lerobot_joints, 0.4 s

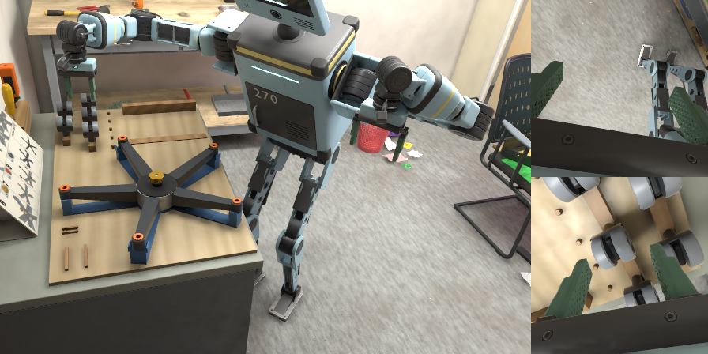R joints 102 82 -68 88 -90 98 -30, 438 -571 151, 2 4 -100, 59 -81 -2, 62. L joints 155 87 -96 129 -65 115 -132, 297 398 275, 0 0 -100, 0 -100 0, 110. Torso joints 430. Base. Camera 1402 679 930, -72 -39 -58, -53 84 9
{"right_j1.pos": 101.6, "right_j2.pos": 82.3, "right_j3.pos": -68.1, "right_j4.pos": 88.2, "right_j5.pos": -89.7, "right_j6.pos": 98.2, "right_j7.pos": -30.2, "right_grip.pos": 56, "left_j1.pos": 154.7, "left_j2.pos": 87.1, "left_j3.pos": -95.7, "left_j4.pos": 129.4, "left_j5.pos": -64.6, "left_j6.pos": 114.8, "left_j7.pos": -132.0, "left_grip.pos": 100, "t1.pos": 430.2, "forward.pos": 0.0, "left.pos": 0.0, "turn_left.pos": 0.0}

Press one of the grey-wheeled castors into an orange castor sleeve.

{"right_j1.pos": 106.5, "right_j2.pos": 78.1, "right_j3.pos": -74.6, "right_j4.pos": 69.4, "right_j5.pos": -91.4, "right_j6.pos": 95.6, "right_j7.pos": -58.4, "right_grip.pos": 56, "left_j1.pos": 154.8, "left_j2.pos": 87.0, "left_j3.pos": -95.6, "left_j4.pos": 129.4, "left_j5.pos": -64.5, "left_j6.pos": 114.9, "left_j7.pos": -132.0, "left_grip.pos": 100, "t1.pos": 429.5, "forward.pos": 0.1, "left.pos": 0.1, "turn_left.pos": 0.0}
